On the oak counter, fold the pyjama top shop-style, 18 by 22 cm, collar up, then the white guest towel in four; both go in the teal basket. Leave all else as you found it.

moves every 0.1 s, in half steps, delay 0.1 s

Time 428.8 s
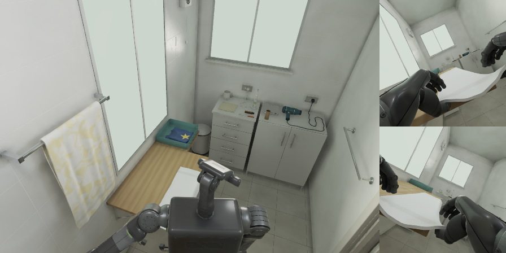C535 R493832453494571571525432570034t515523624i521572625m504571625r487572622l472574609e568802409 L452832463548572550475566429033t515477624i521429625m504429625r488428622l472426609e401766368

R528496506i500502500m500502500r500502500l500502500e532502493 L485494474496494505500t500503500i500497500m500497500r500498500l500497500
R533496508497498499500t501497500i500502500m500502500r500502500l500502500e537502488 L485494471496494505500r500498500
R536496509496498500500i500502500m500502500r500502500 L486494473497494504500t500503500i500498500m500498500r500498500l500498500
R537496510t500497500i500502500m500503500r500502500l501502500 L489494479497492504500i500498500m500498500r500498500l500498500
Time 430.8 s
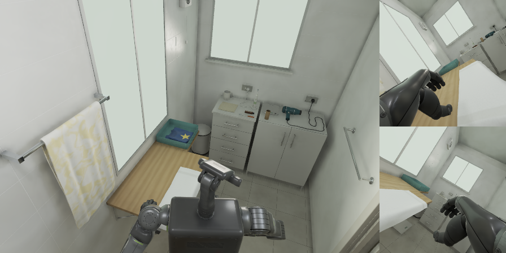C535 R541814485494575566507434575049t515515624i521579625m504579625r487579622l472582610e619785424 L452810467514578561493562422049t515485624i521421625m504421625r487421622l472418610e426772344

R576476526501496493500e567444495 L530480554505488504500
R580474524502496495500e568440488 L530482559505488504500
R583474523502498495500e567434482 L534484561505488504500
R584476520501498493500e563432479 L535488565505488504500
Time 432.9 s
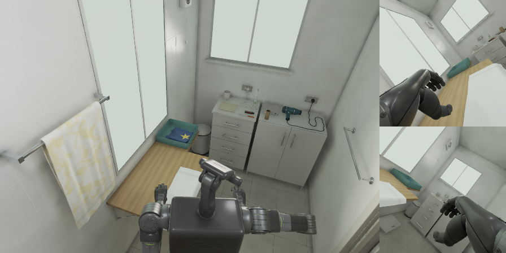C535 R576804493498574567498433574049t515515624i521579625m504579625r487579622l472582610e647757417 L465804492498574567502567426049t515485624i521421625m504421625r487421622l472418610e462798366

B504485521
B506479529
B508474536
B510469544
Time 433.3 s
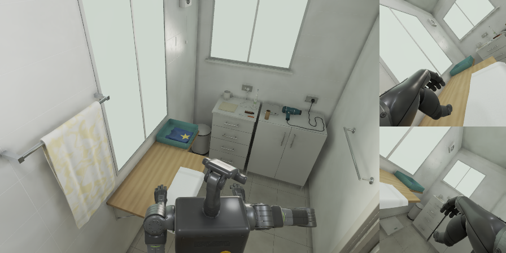C535 R575804498493574567493433574049t515515624i521579625m504579625r487579622l472582610e651757426 L465804490493574567508567426049t515485624i521421625m504421625r487421622l472418610e470798364

B511464551
B513459558
B515455565
B516452569
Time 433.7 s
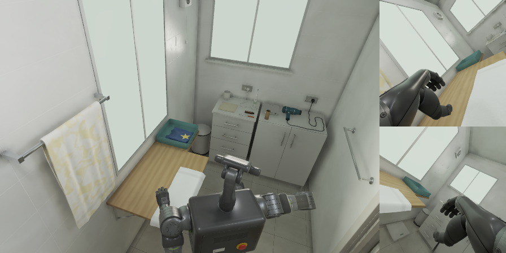C535 R574804512482574565481433572049t515515624i521579625m504579625r487579622l472582610e660757451 L467804486483574565519567428049t515485624i521421625m504421625r487421622l472418610e490798362

B517449572
B518445578
B519444580
B520443582
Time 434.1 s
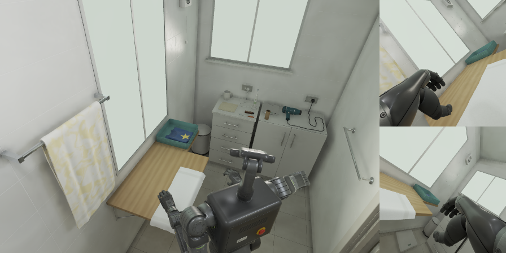C535 R568804529468574559466433566049t515515624i521579625m504579625r487579622l472582610e665757488 L470804480469574559535567434049t515485624i521421625m504421625r487421622l472418610e519798365

B520443582
B520443582
B520442583
B519444581
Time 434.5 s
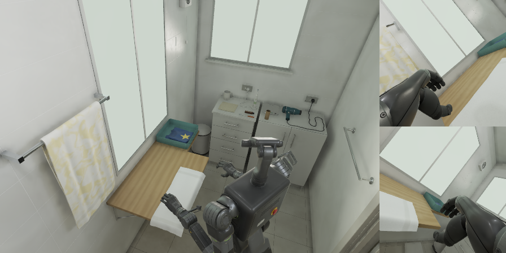C535 R558804547455574549451433555049t515515624i521579625m504579625r487579622l472582610e662757531 L475804475455574550550567445049t515485624i521421625m504421625r487421622l472418610e550798375

B519446578
B518448574
B516452568
B515455565
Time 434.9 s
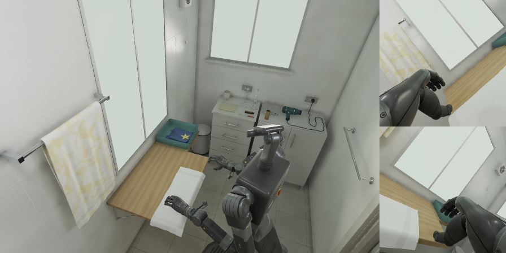C535 R544804561445574537439433543049t515515624i521579625m504579625r487579622l472582610e649757569 L480804472445574538561567458049t515485624i521421625m504421625r487421622l472418610e577798392

B513459558
B511463552
B510468546
B508474538
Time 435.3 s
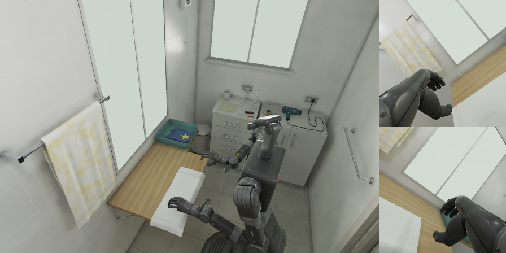C535 R532804569439574527433433532049t515515624i521579625m504579625r487579622l472582610e633757596 L484804469439574528568567469049t515485624i521421625m504421625r487421622l472418610e595798409

B506479529
B504485521
B503491513
hold
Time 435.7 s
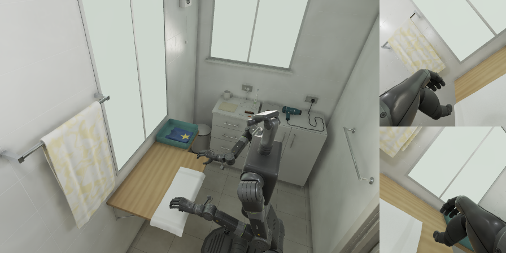C535 R526804572437574522430433526049t515515624i521579625m504579625r487579622l472582610e623757609 L486804469437574523570567475049t515485624i521421625m504421625r487421622l472418610e602798418

hold
hold
hold
hold
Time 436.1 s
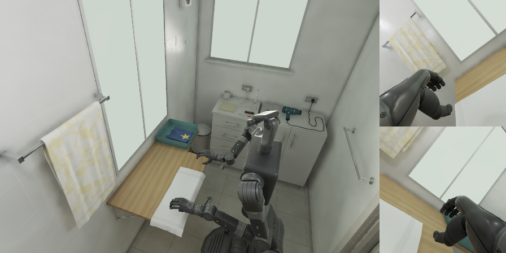C535 R526804571437574522430433526049t515515624i521579625m504579625r487579622l472582610e622757610 L486804468437574523570567475049t515485624i521421625m504421625r487421622l472418610e603798420

hold
hold
hold
R498500496 L498502496
R505508493501500502500 L509510491501500502500
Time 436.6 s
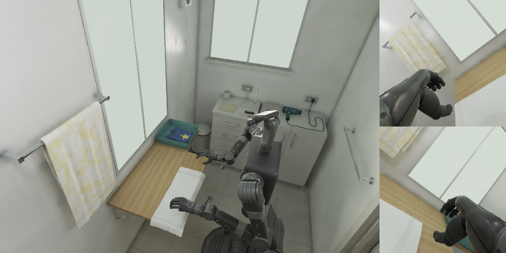C535 R526804572437574522430433526049t515515624i521579625m504579625r487579622l472582610e622757610 L486804469437574522570567475049t515485624i521421625m504421625r487421622l472418610e603798420

R513516486502498504500 L520518486502500504500
R520524481503498505500 L526524480504498507500
R520528478504500507500 L529528478502498508500
R522534477505500509500 L531536477502498508500
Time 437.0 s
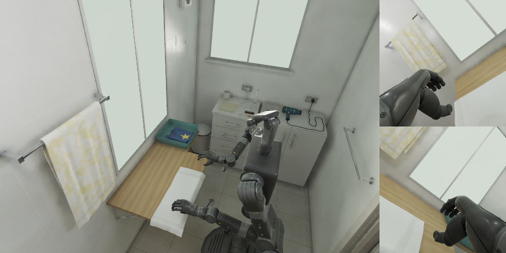C535 R528807569435573522432431524049t515515624i521579625m504579625r487579622l472582610e623759609 L490807466435572523568569476049t515485624i521421625m504421625r487421622l472418610e608795418

R522536477505498509500 L529538478504500507500
R520538481505498509500 L527542477504500507500
R517542480502498508500 L525544478503498510500
R514544484502500508500 L520546483503498510500
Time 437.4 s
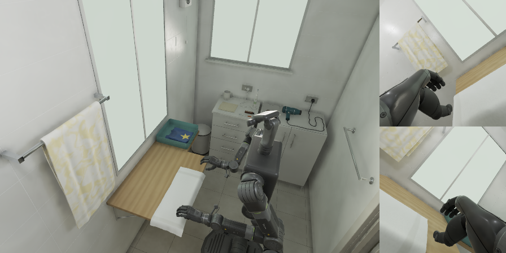C535 R533814565430567524436426521049t515515624i521579625m504579625r487579622l472582610e624766605 L496814462430568524564574478049t515485624i521421625m504421625r487421622l472418610e616791416

R511546486502500508500 L518548486504500507500
R508546489504500507500e489530479 L513548486504500507500
R506546490504500507500 L510548488502500508500
R503544492502500508500 L508546489501500506500
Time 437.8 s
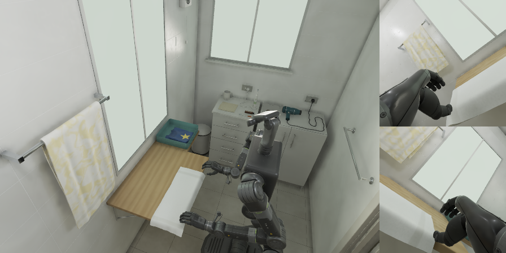C535 R536824562426563525441422520049t515515624i521579625m504579625r487579622l472582610e624772601 L501824459426562525559578480049t515485624i521421625m504421625r487421622l472418610e619789417

R503544492501500506500 L507544492503500505500
R502542495503500505500 L505542493503500505500
R503538496502500504500 L503538496503500505500
R501534497502500504500 L501534497
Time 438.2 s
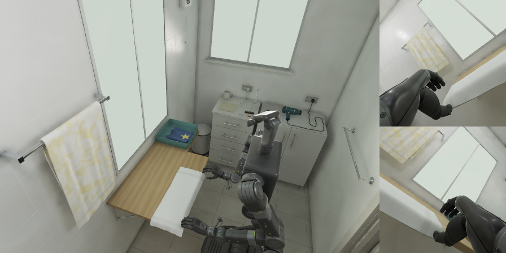C535 R537833561423558526445418518049t515515624i521579625m504579625r487579622l472582610e622778596 L502833457423558526555581482049t515485624i521421625m504421625r487421622l472418610e617791418

R499528498 L499528498501500502500
R497516499501500502500 L499518498
hold
hold
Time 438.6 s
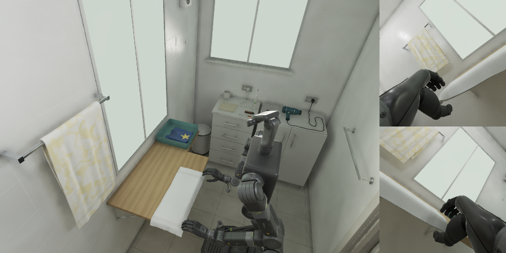C535 R537839560421556526447417518049t515515624i521579625m504579625r487579622l472582610e621781592 L503839457422556527553583482049t515485624i521421625m504421625r487421622l472418610e615792419

hold
hold
R496504500500502500500t500497500i500503500m500502500r500503500l500502500 L492502502500502500500t500503500i500498500m500497500r500497500l500497500
R491508500m500503500l500503500 L486506503i500497500
R487508502499504498500t500497500 L479508504498504501500t500503500
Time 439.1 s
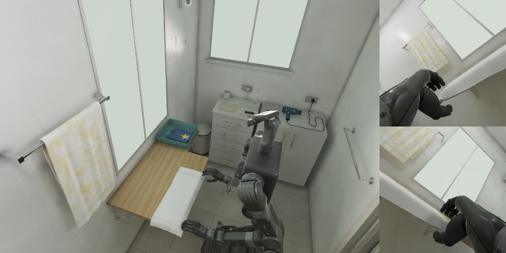C535 R537839561421556527447417518052t515513624i521580625m504580625r487581622l472583610e621782592 L502839457422556527553583482052t515487624i521420625m504419625r487419622l472416610e614792418

R484506504 L477506503
R481504503 L474504506500502500500r500499500
R478502505 L471502510
R475500508 L470500511
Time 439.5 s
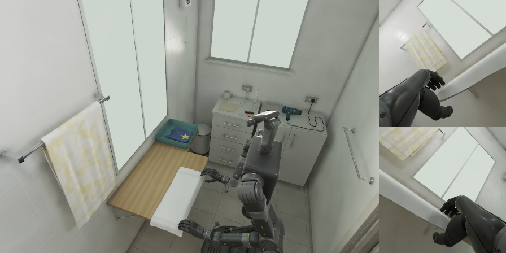C535 R534841561422556528447417519055t515511624i521582625m504582625r487582622l472585610e619783591 L498841458422556528552583481055t515489624i521418625m504418625r487417622l472415610e610794418

R476498510 L469500509
R478498509 L471500508
R480498506e485498501 L475500508
R486500503 L484498504
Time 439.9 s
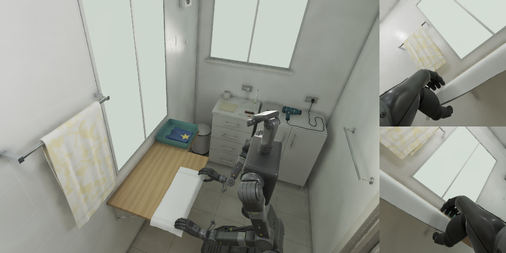C535 R529841563422556528447417519055t515511624i521582625m504582625r487582622l472585610e617783591 L492841460422556528552583481056t515489624i521418625m504418625r487417622l472415610e605797419

hold
L497500499
hold
hold
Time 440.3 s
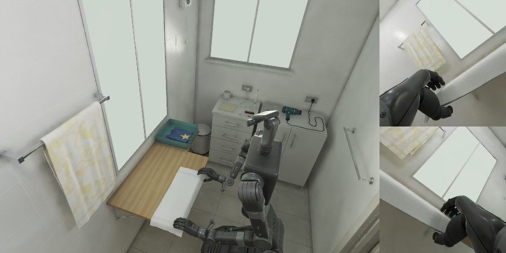C535 R528841564422556528447417519055t515511624i521582625m504582625r487582622l472585610e616783591 L490841461422556528553583481056t515489624i521418625m504418625r487417622l472415610e604797420

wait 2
R500498500t500502500i500498500m500498500r500498500l500498500 L500498500t500497500i500502500m500502500r500503500l500502500
R502496499t501507500i500497500r500496500l500495500 L502496499t500494500i500503500r500505500l500505500
R502494499t500503500i500498500m500498500r500498500l500499500 L502496499t500498500i500502500r500502500l500501500
Rt500504500i500498500r500495500l500496500 L502496499t500496500i500505500m500505500r500505500l500504500
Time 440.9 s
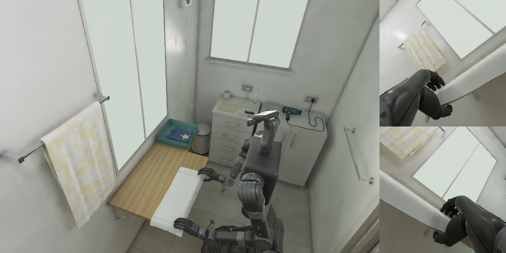C535 R528840563422556528447417519050t515515624i521580625m504581625r487580622l472581610e616783591 L491840460422556528553583481050t515485624i521420625m504420625r487421622l472419610e604797420

R500496500t501513498i499492499m500495499r500495500l500495500 L502496499t500496500i500505500m500505500
R502496499500502500500t500504500i500495500m500495500l500497500 L501496497i500502500m500501500r500505500l501506500
R502494499t500502500i500496500m500495500r500496500l500497500 L501496497t501486498i500506499m500503499r500505500l500505500
R501494497t499501501i500497501m500496500r500495500l500497500 Lt500497500i500504500m500505500r500505500l500503500
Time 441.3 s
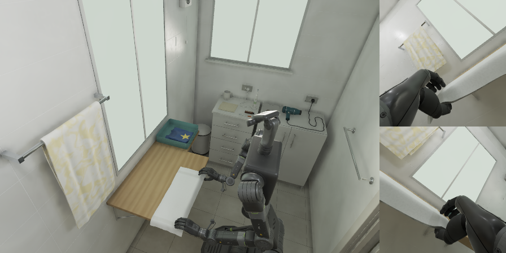C535 R529840563422556529447417520037t516522624i521574625m504576625r487575622l472578610e617782591 L491839460422556528552583481042t515481624i521424625m504423625r487425622l472423610e605797419

Ri500496500m500495500 L502498499t500497500i500504500l500503500
R500496500i500495500m500495500r500495500l500496500 L502496499t499499501i500503501m500504501r500504500l500504500
R502496499t500503500i500496500m500495500l500496500 L502496499t500497500i500504500m500505500
R502496499t500505499i500498500m500499500r500496500l500493500 L500496500t500496500i500505500m500505500r500505500l500504500
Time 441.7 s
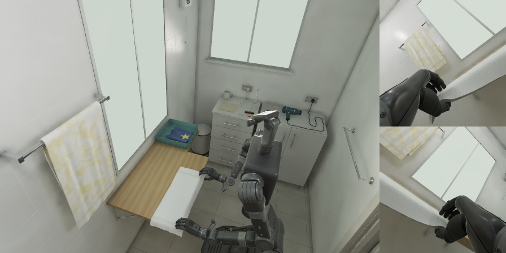C535 R530839563422556529447417520030t515524624i521569625m504570625r487569622l472573610e617782592 L492839460422556528553583481030t515475624i521430625m504429626r487431622l472428610e606796419

R501496497t501515496i500493498m500497499r500496500l501494500 L499496498t500497499i500502499m500502499r500505500l500506500
R501494497t500503500i500496500m500496500r500495500 L501496497t501490498i500505499m500502499r500505500l500506500
Rt500500501l500496500 L501496497t500499500i500501500m500502500l500502500
R500496500t499497502i500498501m500496501r500496500l500495500 L502496499t500499501i500502501m500504501r500504500l500504500
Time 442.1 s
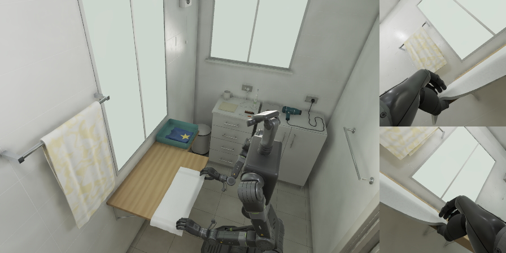C535 R530838563422556529447417520017t515533623i521564625m504566625r487563622l473567610e618782592 L493838460422556528552583481019t516468623i521435625m504434625r488437622l472435610e606796419

R502496499t500501501i500496500m500495500 L502496499t499500502i500502501m500504501
R502494499t500503500i500495500m500495500r500495500l500495500 L502496499t500497500i500504500m500505500r500505500l501506500
R501496497t500505500i500495500m500495500 L502496499t500495500i500506500m500506500
R501496497t500505500i500495500m500495500r500495500l500495500 L502496499t500494500i500505500m500506500r500505500l500505500
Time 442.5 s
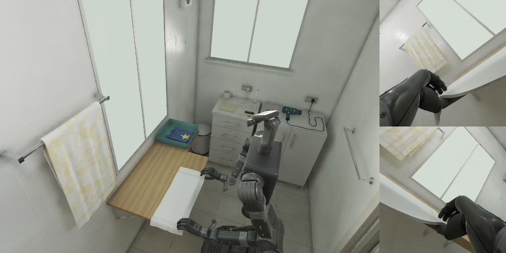C535 R531837563422556529447417520012t515532624i521560625m504560625r487559622l472561610e618781592 L493837460422556528553583481014t515467625i521438625m504439626r487441622l472439610e607796418

R501496497t500504500i500495500m500495500r500494500l500494500 L501496497i500505500m500506500r500506500l500506499
R500494500t500504500i500495500m500495500r500494500l500494499 Lt500495500i500506500m500506500r500506500l500506499
R500496500t500505500i500495500m500495500r500494500l500494499 L499498498t500494500i500506500m500506500r500506499l500506500
Rt500505500i500494500m500494500r500494500l500494500 Lt500494500i500506500m500506500r500506499l500505500
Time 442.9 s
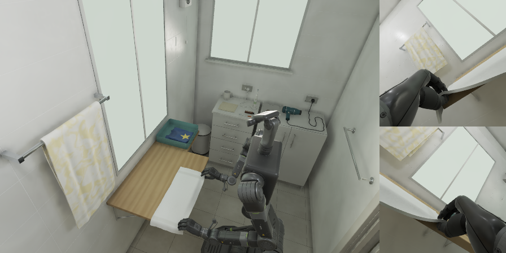C535 R531836562422556529447417520002t515537625i521554626m504554626r487552622l472554609e619781593 L494836459422556528553583481002t515462625i521444626m504446626r487448622l472446609e608795418

Rt500506500i500493499m500494500 Lt500492499i500507499m500507499l500504500
Rt500508499i500493498m500494499l501498500 Lt500493498m500504498r500502500
Rt501514496i499491497m500496498 Lt501479493i499512496m501507496
Rt503526489i498485494m501492495 Lt503467486i498518492m502510494
Rt504537482i497479491m502489494 Lt504461481i497521490m502512493
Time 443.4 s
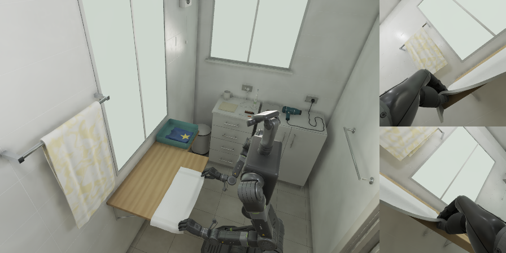C535 R532836562422556529447417520000t515537626i522552626m503550627r487547622l473549609e619781593 L494836459422556528552583481000t515462626i522447627m503449627r487453621l472451609e608795418

Rt504538481i497479490 L499500498i499522490
Rm500489494
Lm496513494
hold
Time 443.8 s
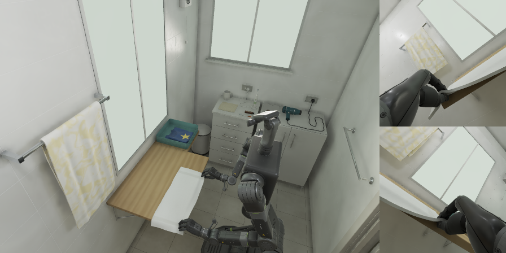C535 R532836562422556529447417520000t515539625i522551626m506550626r487547622l473549609e619781593 L494836459422556528552583481000t515461626i521446627m509448627r487453621l472451609e608795418

Rt505536482
Rm503491495
hold
hold
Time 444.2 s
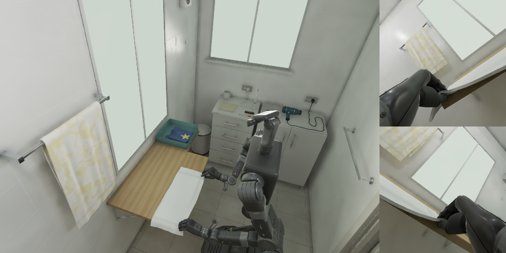C535 R532836562422556529447417520000t514540625i521552626m502549626r487547622l473549609e619781593 L494836459422556528552583481000t514460626i520446627m502451626r487453621l472451609e608795418

hold
hold
hold
hold
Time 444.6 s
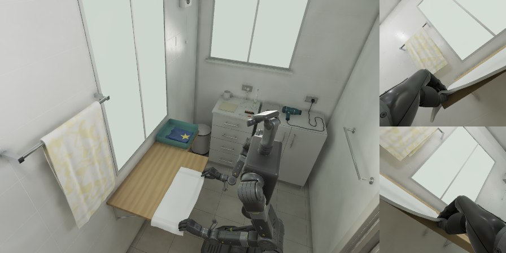C535 R532836562422556529447417520000t515540625i521552626m503549626r487547622l473549609e619781593 L494836459422556528552583481000t514460626i520446627m502451626r487453621l472451609e608795418

hold
hold
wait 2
R496494500 L496496500
R494490501501500497500 L494490501500500496500
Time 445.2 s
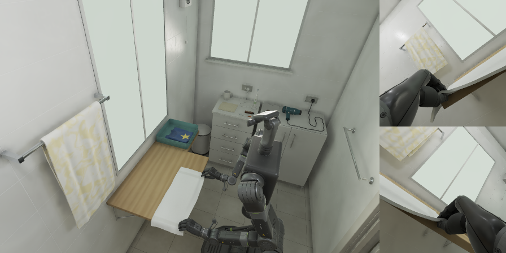C535 R532836562422556529447417520000t515540625i521552626m503549626r487547622l473549609e619781593 L494836459422556528553583481000t514460626i520446627m502451626r487453621l472451609e608795418

R490486503500500496500 L492484502499500494500
R490484503499500494500 L490484503499500494500
R488482504496500493500 L488484504496500493500
R488482504495500491500 L488482504495500491500
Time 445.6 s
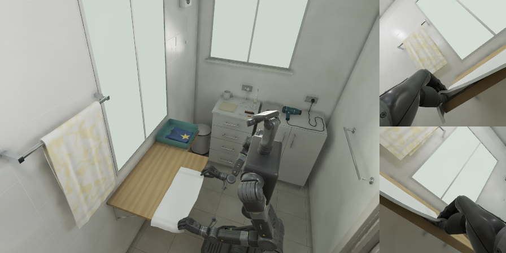C535 R530833563424559528445419520000t515540625i521552626m503549626r487547622l473549609e619780594 L493834460424559528556581480000t514460626i520446627m502451626r487453621l472451609e609795417

R487480505497498490500 L487480502497500490500
R487480505497498490500 L486480503496500488500
R486478507495500487500 L484478504495500487500
R483476506494500483500 L482476505495500485500
